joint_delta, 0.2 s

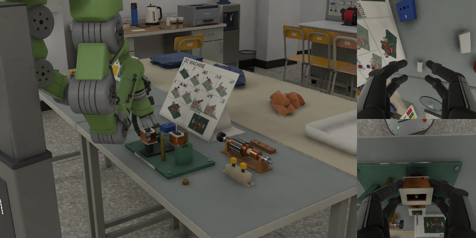R joints -38 -30 57 88 119 137 85, 382 -9 894, 20 -4 -98, 20 98 0, 53, tips 18 -34 146, 18 34 146, -18 34 146, -18 -34 146. L joints 10 -5 45 81 40 -118 8, 583 284 949, 42 7 -90, -85 38 -37, 38, tips 18 27 146, 18 -27 147, -18 -27 147, -18 27 147. Torso joints 736. Base. Camera -551 -1173 1488, 64 69 -34, 72 -69 -2

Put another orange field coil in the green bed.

R501510466506523468524485t500525493i500463487m500463487r500537487 L500499500501500501499500t500500500i500500499m500500499r500500499 B500500500
